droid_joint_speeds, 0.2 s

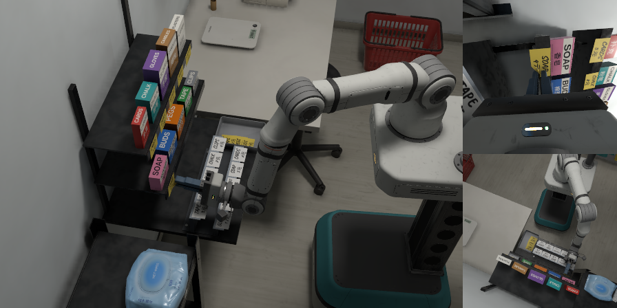R joints -28 74 94 33 -88 84, 730 211 142, 98 -11 14, -14 1 99, 5. Torso joints 585. Camera 487 1201 1446, 6 -65 -76, -100 -9 0

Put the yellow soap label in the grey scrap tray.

[0.01, 0.04, -0.04, -0.01, 0.00, 0.00, 1.00, 0.000]
